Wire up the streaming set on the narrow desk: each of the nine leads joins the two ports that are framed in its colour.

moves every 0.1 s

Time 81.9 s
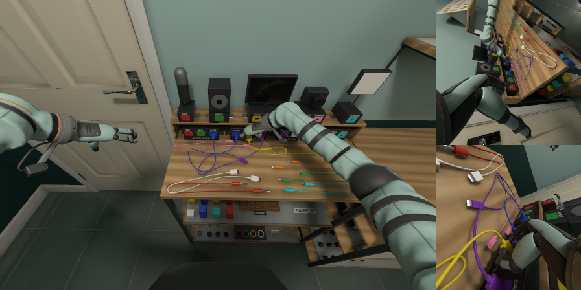C548 R530627370500595532400499502008t517524591i515552591m505538553e587584294 L426585325484590541407500462081t513510603i518411604m503410605e366561246 E500541

hold
hold
R502498500500497501500
R503498500500495502500
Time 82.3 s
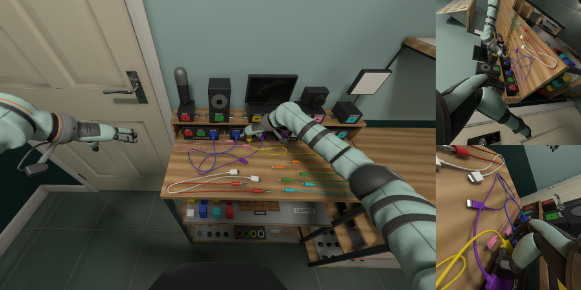C548 R530627370499595532400499500008t517525591i515552591m505538553e587584294 L426585325484590541407500462081t513510603i518411604m503410605e366561246 E500541

R502499500500496502500
hold
hold
hold
Rt499519490
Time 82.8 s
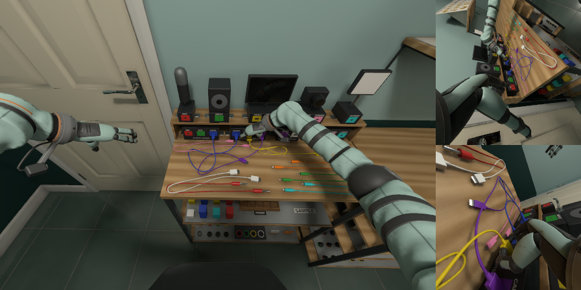C548 R531627370496595532400497497008t517525591i515552591m505538553e586584294 L426585325484590541407500462081t513510603i518411604m503410605e366561246 E500541

hold
hold
Rt500525484i505477483
Rt501526483i506476482
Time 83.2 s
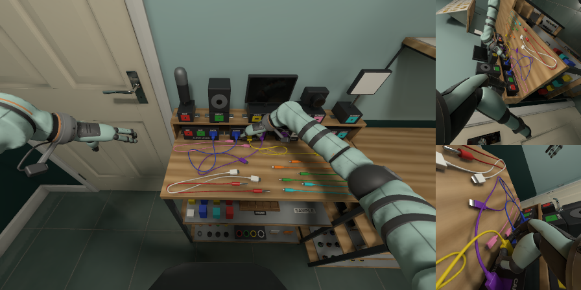C548 R531627370496595532400497497008t516525591i515552591m505538553e586584294 L426585325484590541407500462081t513510603i518411604m503410605e366561246 E500541

R501498501t501527482i506476481
hold
R501499502
R501499503500499500500
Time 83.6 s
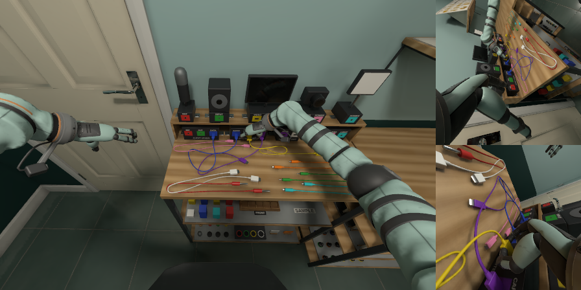C548 R531627371496595532400497496008t516525591i515553592m505538553e586584294 L426585325484590541407500462081t513510603i518411604m503410605e366561246 E500541

R501499504
R501499505
R501499506500499500500
R501499506
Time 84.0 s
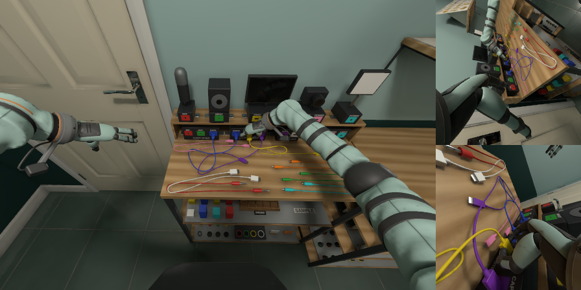C548 R531627372496595532400497495007t517525591i515553592m505538553e584583296 L426585325484590541407500462081t513510603i518411604m503410605e366561247 E500541

R501499505500499500500
R501499505
hold
hold
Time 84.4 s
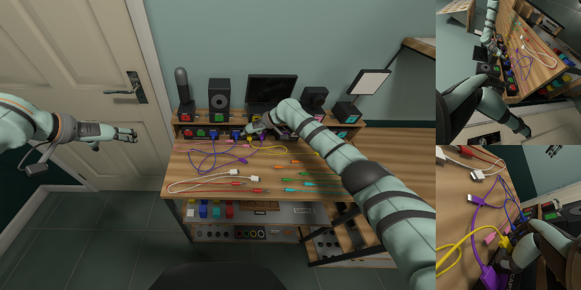C548 R531627373496595532400497494007t517525591i515553592m505538553e583583297 L426585325484590541407500462081t513510603i518411604m503410605e366561247 E500541

hold
hold
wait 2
R500499502502501497500
R500499502503502495500
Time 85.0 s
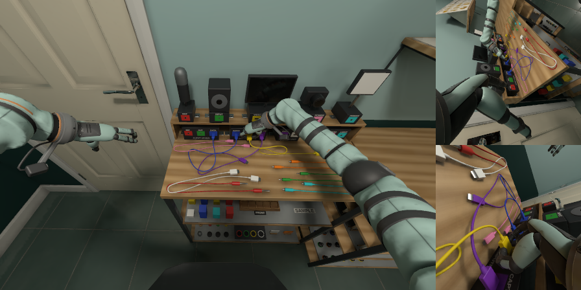C548 R531627373499594534400500495007t517525591i515552591m505538553e583583296 L426585325484590541407500462081t513510603i518411604m503410605e366561247 E500541

R501499502502501496500
hold
R501500502
hold
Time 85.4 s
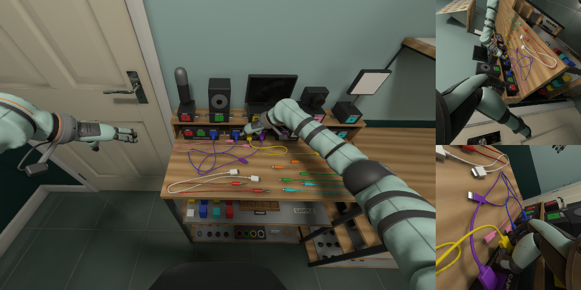C548 R531627374501594535400503495007t517525591i515552591m505538553e583582296 L426585325484590541407500462081t513510603i518411604m503410605e366561247 E500541

hold
hold
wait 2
R501499501t499527480
hold
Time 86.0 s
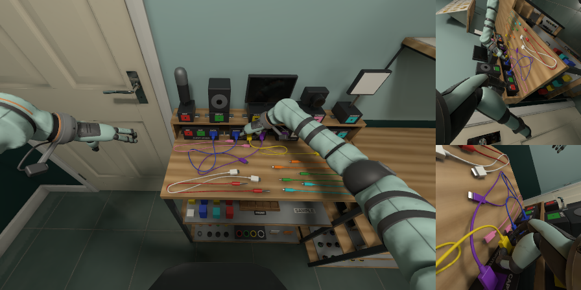C548 R531627374501594535400503495007t517525591i515552591m505538553e583582296 L426585325484590541407500462081t513510603i518411604m503410605e366561246 E500541

hold
hold
hold
hold
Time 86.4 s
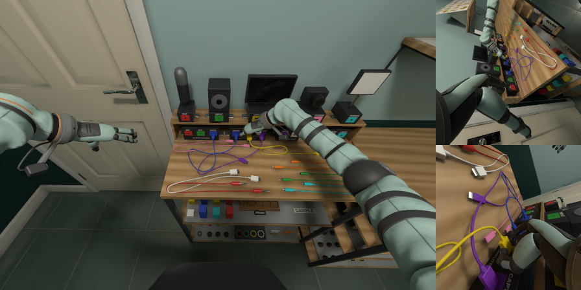C548 R531627374501594535400503495007t516525591i515553592m505538553e583582296 L426585325484590541407500462081t513510603i518411604m503410605e366561247 E500541

hold
hold
Rt501523484i505478485
R500499500t500511495i502489495
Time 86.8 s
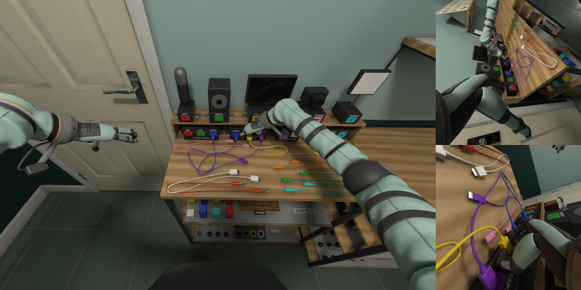C548 R531627374501594535400503495007t516525591i515553592m505538553e583582296 L426585325484590541407500462081t513510603i518411604m503410605e366561247 E500541

Rt500499500i500500501
Ri500501500
Rt499498500i499502500
Rt499498500i500503500
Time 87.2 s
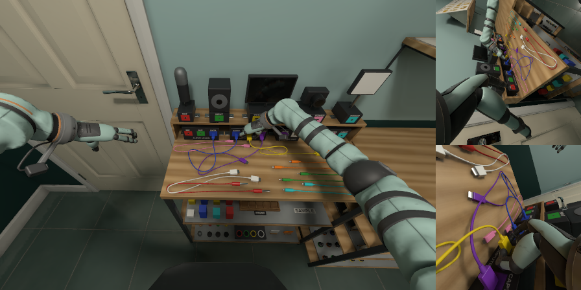C548 R531627373501594535400503495010t516523591i515554592m505538553e583582296 L426585325484590541407500462081t513510603i518411604m503410605e366561246 E500541

Rt499495500i500505500
Rt499495500i500504500m500499504
Rt499498499m500498506
Rm500499506
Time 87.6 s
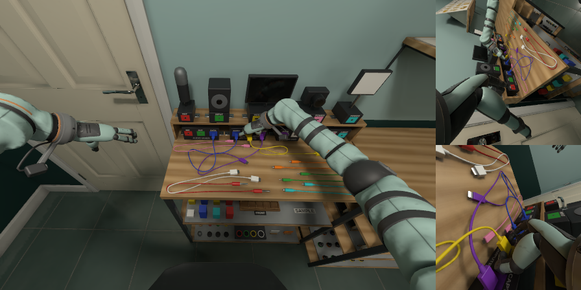C548 R531627373501594535400503495016t515519591i515558592m505536557e583582296 L426585325484590541407500462081t513510603i518411604m503410605e366561246 E500541

Rt499502499m500500505
Rm500501504
R501499497501501501500m500500503
R502499493503502501500
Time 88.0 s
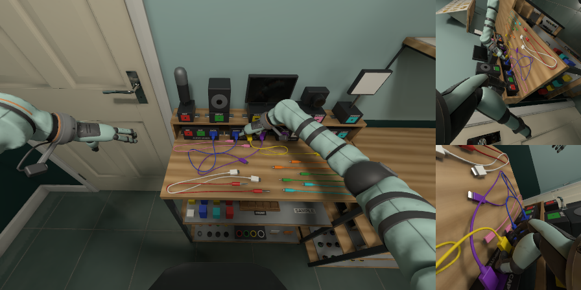C548 R531627373501593536400502496014t514520590i515559592m505537562e584583295 L427585325484590541407500462081t513510603i518411604m503410605e366561246 E500541

R502500489504502501500
R502500487505502502500
R502500488505502502500t500505500i500494499
R501500490505502501500
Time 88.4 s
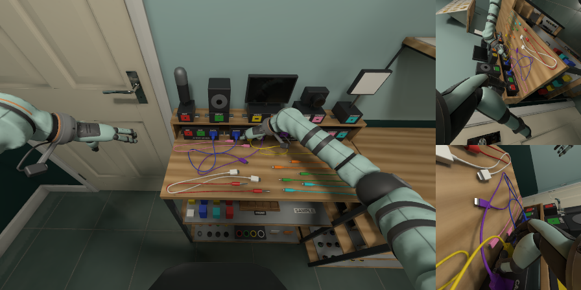C548 R531628368500591542400500500011t514522590i514556592m505536562e591586290 L426585325484590541407500462081t513510603i518411604m503410605e366561246 E500541

R501500493503501501500i500495500
Rt501502500i501495500
Ri501495500
Rt501501500i501495500
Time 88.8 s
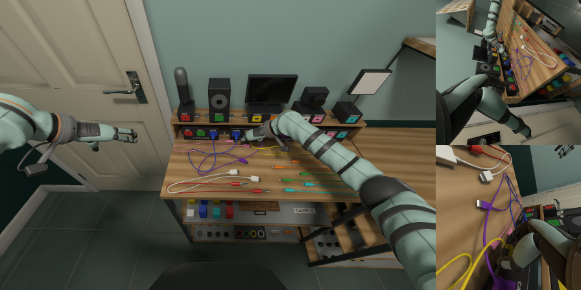C548 R531628367500590544400500500005t515526590i515550592m505536562e593587288 L426585325484590541407500462081t513510603i518411604m503410605e366561246 E500541

R500498501t500502500i500495500
R500498502t500503500i500495500
R499498503t500503500i501495500
R499497503t500504500i501496500
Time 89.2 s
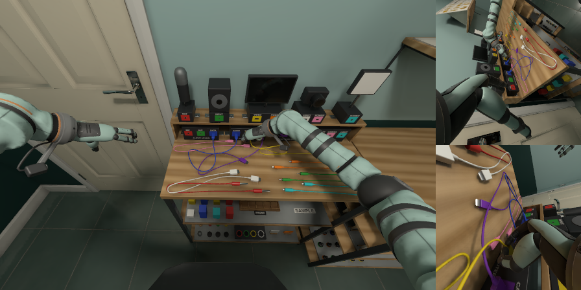C548 R531628369500590544400500500000t515528591i516544592m505536562e592587289 L426585325484590541407500462081t513510603i518411604m503410605e366561246 E500541

R500497505t500501499i500499499
R501499506t500505497i500496497m500500498
R502499507t500508495i501493495m500500497
R502498508t500511495i502490495
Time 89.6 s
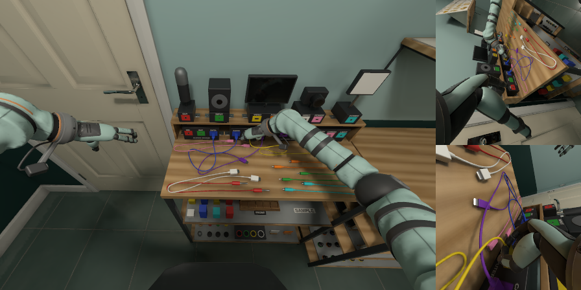C548 R530628370500590544400500500000t516529590i516544590m505536560e591587291 L427585325484590541407500462081t513510603i518411604m503410605e366561247 E500541

R503498509i502491495m500500497
R504499510m500500497
R503500509500501500500i502490495
Rm500500497
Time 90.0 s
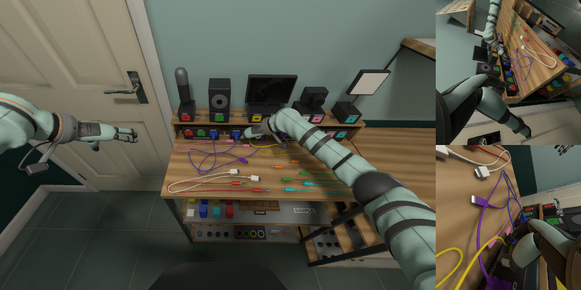C548 R530627371500590544400500500000t517529590i516544590m505536557e589587292 L427585326484590541407500462081t513510603i518411604m503410605e366561248 E500541

hold
hold
R503500503m500500498
R503500500
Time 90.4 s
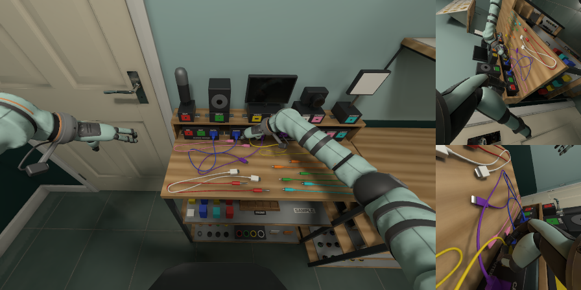C548 R530627371500590544400500500000t517529590i516544590m505536555e590587292 L427585326484590541407500462081t513510603i518411604m503410605e366561248 E500541

R503500498
R503500497m500501499
R503499497t500507496i501494496m500500501
Rt500501499i500502499m500500505
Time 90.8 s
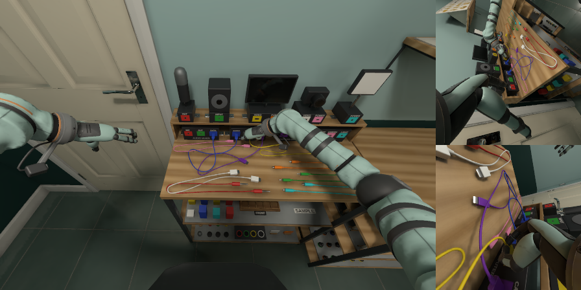C548 R530628369500590544400500500000t515530590i516544591m505537554e591587289 L426585325484590540407500462081t513510603i518411604m503410605e366561246 E500541

Rt500497501i499507500m500498506
Rt500496501i499508500m500500507
Rt500496501i499507500
Ri500503500
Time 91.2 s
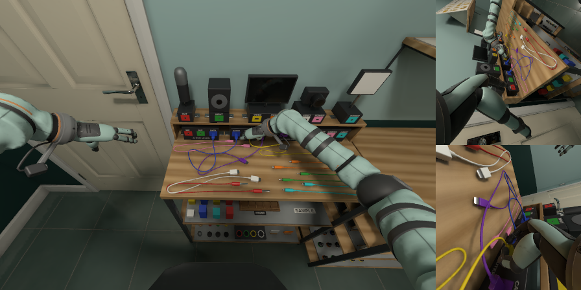C548 R531628369500590544400500501005t515527590i515552591m506536561e591587290 L426585325484590541407500462081t513510603i518411604m503410605e366561246 E500541

Rt500499500
R500497498
R500492490
R500485480
